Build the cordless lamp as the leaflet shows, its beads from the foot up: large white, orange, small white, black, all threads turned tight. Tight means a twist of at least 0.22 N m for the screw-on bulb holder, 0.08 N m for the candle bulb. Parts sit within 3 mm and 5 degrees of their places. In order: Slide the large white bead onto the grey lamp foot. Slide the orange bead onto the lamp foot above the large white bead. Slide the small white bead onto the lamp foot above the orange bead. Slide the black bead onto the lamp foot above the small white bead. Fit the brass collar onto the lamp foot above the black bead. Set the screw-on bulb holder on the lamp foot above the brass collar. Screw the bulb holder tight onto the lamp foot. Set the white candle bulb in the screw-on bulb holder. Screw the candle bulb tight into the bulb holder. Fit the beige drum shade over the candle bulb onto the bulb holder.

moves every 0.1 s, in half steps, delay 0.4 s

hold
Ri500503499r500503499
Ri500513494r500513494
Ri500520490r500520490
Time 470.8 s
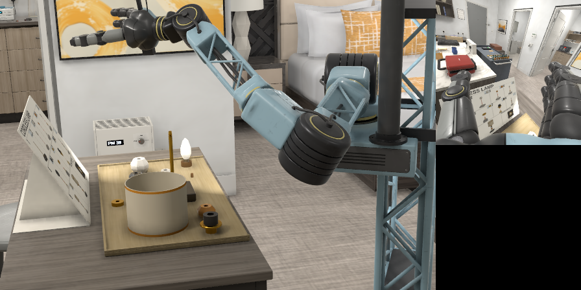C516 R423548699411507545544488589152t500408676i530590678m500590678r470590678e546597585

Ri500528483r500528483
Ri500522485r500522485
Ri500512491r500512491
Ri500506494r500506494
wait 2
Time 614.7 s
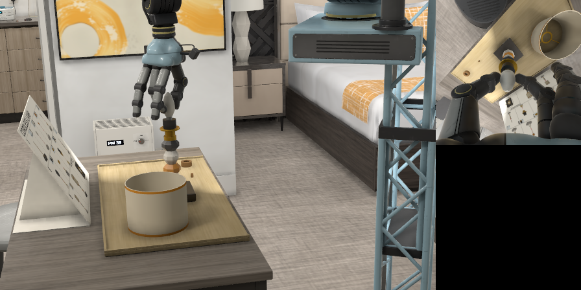C516 R463597700500600500438500421027t500473676i530595676m500523678r470595676e514462618

R497500500500582500500
R499500501499570501500
R500500500500554500500e501514493
R500500500500530500500
hold
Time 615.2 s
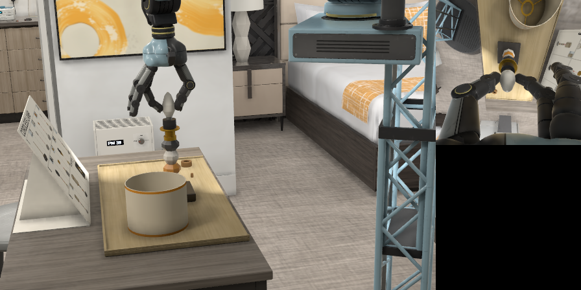C516 R463597700500600501401500487027t500473676i530595676m500523678r470595676e514468614

hold
R500498500m500487496
R500496500t500505498m500494498
Rt500499500m500499500
Rm500501500
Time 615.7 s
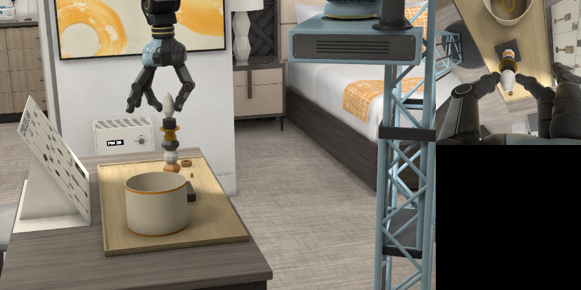C516 R463597700500600500402500519027t500473676i530595676m500523678r470595676e514471613

R500496500t500499500
R500496500500496500500m500501500
R500498500500478500500t500498500m500501500
R500500500500456500500t500494500i500505497m500506500r500505498e501494501
R500500500500436500500t500493499i500517491m500507499r500517491
R500500500500422500500t500495500i500520489m500506500r500520489
R501500501500416500500t500499500i500519488m500503500r500519488e499480513
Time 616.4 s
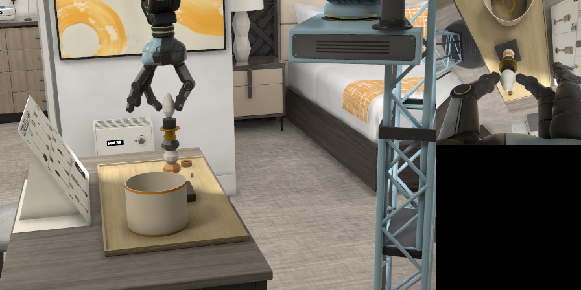C516 R463596700500600500402500518031t500471676i530595676m500525678r470595676e515470613

R501500501500416500500t500501500i500512491r500514489
R501500499499416499500r500510492
R501498499499416499500i500505496e497482514
R501500501500416500500i500505496r500503497
R501500501500414500500i500505496
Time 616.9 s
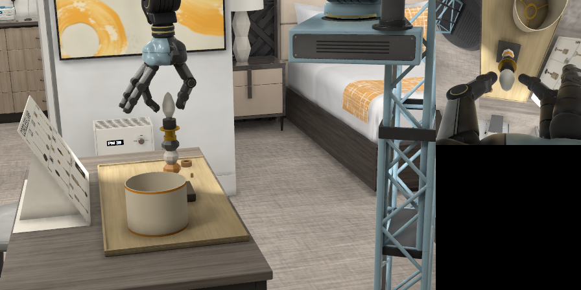C516 R463596700499600500407499462044t500465676i530615665m500532678r470614666e514466615

R500500500500412500500i500505496r500501499
R501498501499412499500r500503497
R500498500500412500500r500503497e499476518
R501500499500412500500i500502498r500504496
R501500501500412500500r500503497
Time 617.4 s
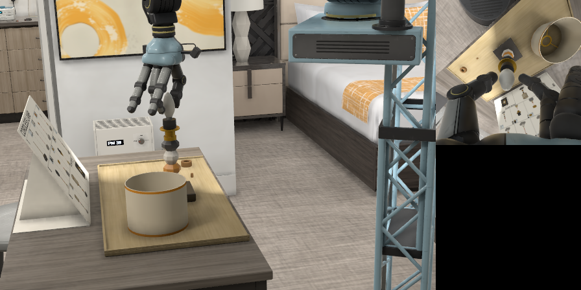C516 R463596700499600500459500409043t500465676i530621660m500532678r470622660e514461619

R501500501499412499500r500503497e497476525
R501500501499412499500
R500498500500412500500
R500498500500412500500r500503497e497474525
R501500501499410499500r500503497
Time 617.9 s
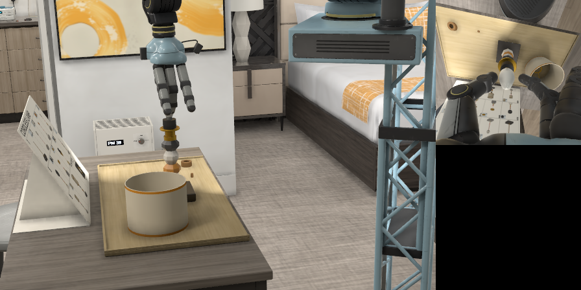C516 R463596700500600500537500407043t500465676i530623659m500532678r470620661e513454625

R501500501499410499500r500506494
R499500501499408501500e497472534
R499498501499408501500
R500498500499408499500
R500498500499408499500
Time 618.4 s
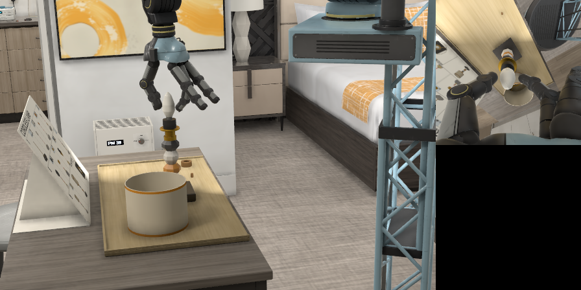C516 R463596700501600500593499462043t500465676i530623659m500532678r470617663e512447632

R499500501500408500500e497472540
R500500500499408501500
R500500500500406500500
R500500503499418499500e497478537
R500498500499436499500
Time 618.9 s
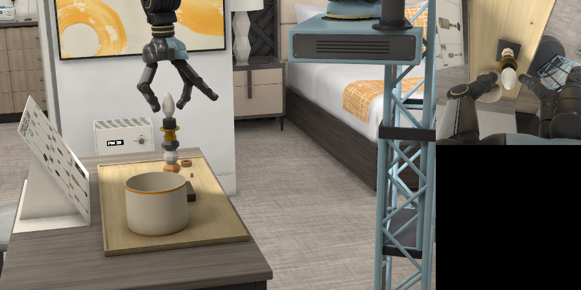C516 R463596700501600500590499543043t500465676i530623659m500532678r470619662e511439642

R500498497500462500500
hold
hold
R499502504t500501500i500502498m500499500
Rt500505500m500495500
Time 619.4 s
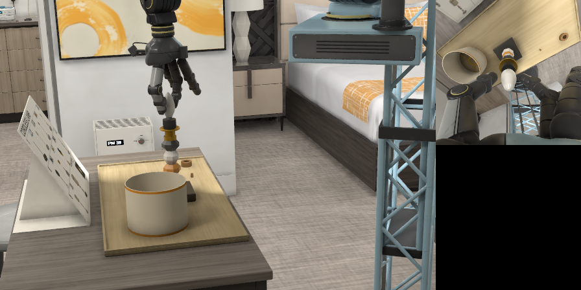C516 R463596700501600500537500593043t500465676i530623659m500532678r470619662e511433652

hold
Rt500505500m500495500
R500500500t500505500m500495500
Rt500505500m500495500
Rt500505500m500500499
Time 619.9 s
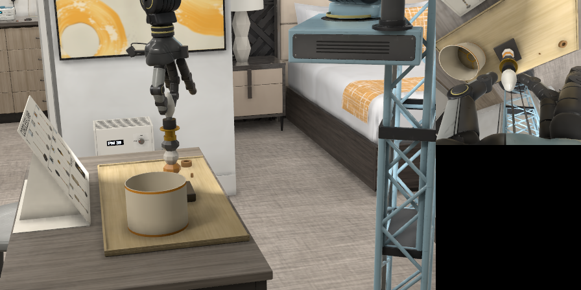C516 R463596701500600501531499595041t500466676i530622659m500531678r470619662e511433653

Rt500502500m500501500
Rt500504499i500502498m500492498r500505496
R499500501500504500500t500507498i500498501m500485496r500501499
R501500501500522500500t500510496i500494505m500481494r500497503
R500500500500546500500i500492506r500493506
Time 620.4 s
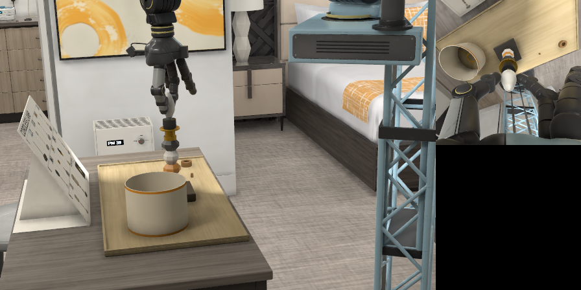C516 R463596701500600501531499595030t500473676i530622660m500527678r470619662e511433653

R500500500500572500500t500511496i500494504m500482494r500493505
R501500499500588500500i500496503r500493505
R501500499501594501500i500499501r500496503e503530452
R501500499501592501500r500499500
R501500499500592500500
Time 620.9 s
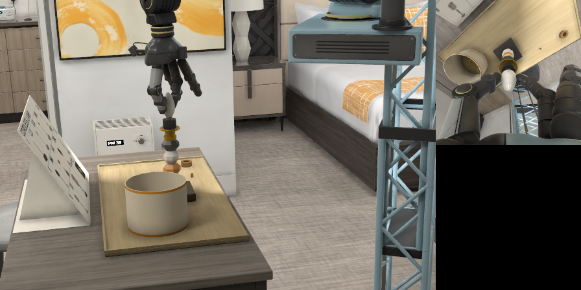C516 R463596701501600500551499586027t500474676i530612668m500525678r470615665e511434651

R501500499500592500500
R500500497500592500500i500499500r500495503e505532458
R501500496501590501500r500493504
R499500496501590501500
R500500497501588501500i500495503r500496502
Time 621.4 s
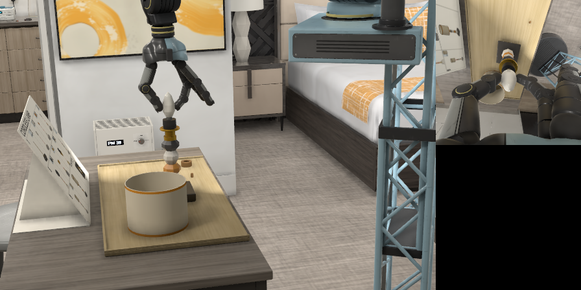C516 R463597701501600500598499520027t500474676i530609670m500525678r470607670e511441640

R499500496500588500500i500493504r500497501
R497500497500588500500e503530469
R496500496500588500500r500497501
R497500497501588501500i500497501r500496502
R497500497501588501500
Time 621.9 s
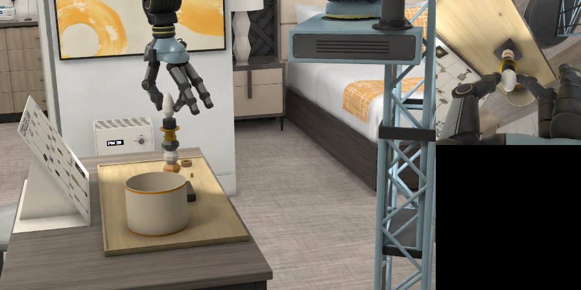C516 R463597701500600500582500443027t500474676i530605672m500525678r470600674e512449631

R497500497501588501500i500497501m500484495
R497500497500588500500i500496501e503530475
R496500499500588500500
R497502500501588501500
R497500500501586501500
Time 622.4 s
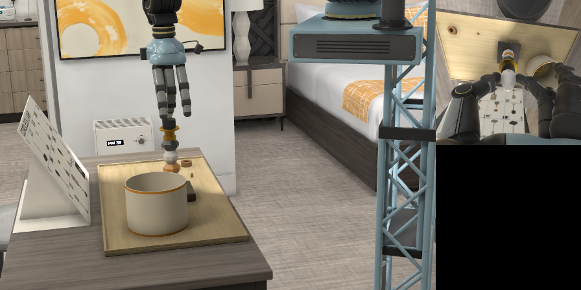C516 R463597700500600500516500401027t500474676i530598675m500524678r470595676e513456624

R497500500500584500500
R496502501500584500500e500526483
R496500501501586501500
R497500503501586501500
R497502503500586500500
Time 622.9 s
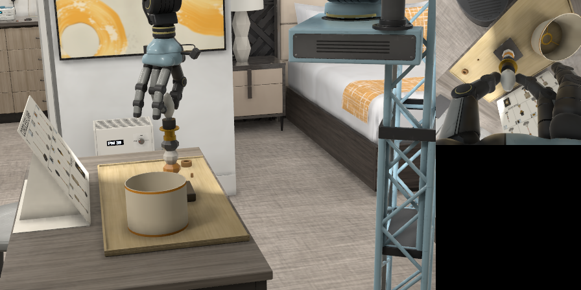C516 R463597700499600500442500419027t500473676i530594676m500523678r470595677e514462618

R497500503500582500500e499524487
R497500503500572500500
R497500503501558501500
R497500503500534500500
R497500503
